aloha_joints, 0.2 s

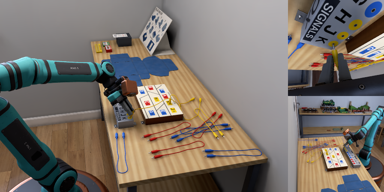R joints -25 -25 135 -43 68 95, 438 24 877, 38 -52 -77, 80 59 0, 10. Camera 20 -981 1604, 37 78 -51, 90 -43 1
[-0.444, -0.429, 2.360, -0.751, 1.178, 1.667, 0.10]

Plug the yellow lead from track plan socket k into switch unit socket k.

[-0.441, -0.425, 2.367, -0.754, 1.170, 1.672, 0.00]
